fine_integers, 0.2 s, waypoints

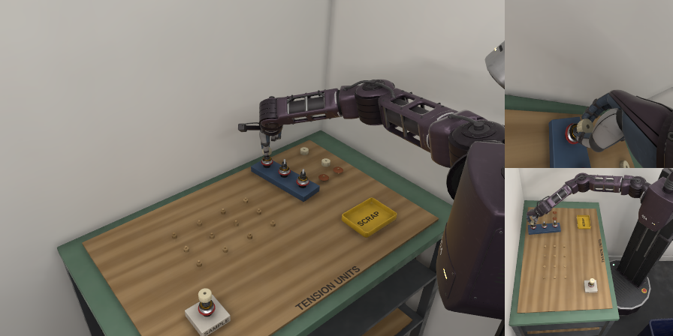R 527 -549 90, 0 -1 -100, 23 -97 1, 21, tips 13 23 104, 20 54 105, 6 58 106, -8 36 47, -18 35 42. Base. Camera 292 563 837, 20 -79 -58, -97 -23 -2
52676,-54925,8980,31084,3645,37,2080,1284,2299,10421,1956,5441,10504,643,5837,10615,-817,3596,4717,-1822,3537,4247,0,0,0

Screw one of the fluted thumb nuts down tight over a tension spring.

52426,-54955,9077,31133,3606,8,3899,1255,1260,10423,1957,6588,10506,638,6710,10528,-817,3446,4917,-1822,3437,4497,2,0,3
